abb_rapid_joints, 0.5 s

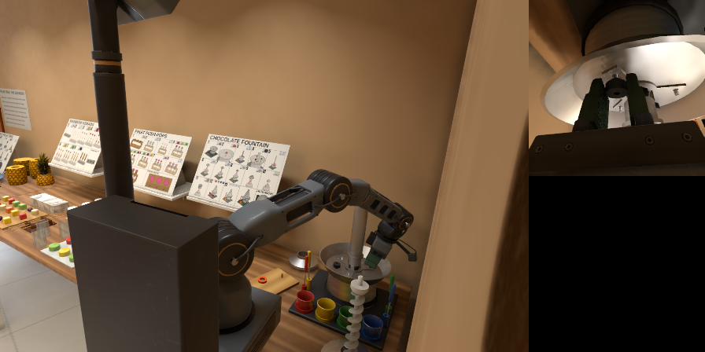R joints 33 66 54 16 71 -131, 571 -277 147, 0 31 -95, -100 -2 0, 24. Torso joints 580. Base. Camera -481 -359 727, 86 42 -28, 44 -90 4
MoveAbsJ [33.3,65.9,53.6,15.8,71.5,-130.8], vmax, fine, tool0;
g_MoveTo 24.2;
Set_torso [580.3];
Set_base [0.0,0.0,0.0];

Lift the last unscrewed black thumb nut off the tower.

MoveAbsJ [36.0,55.1,72.3,21.3,57.5,-112.7], vmax, fine, tool0;
g_MoveTo 14.4;
Set_base [0.1,0.0,0.0];
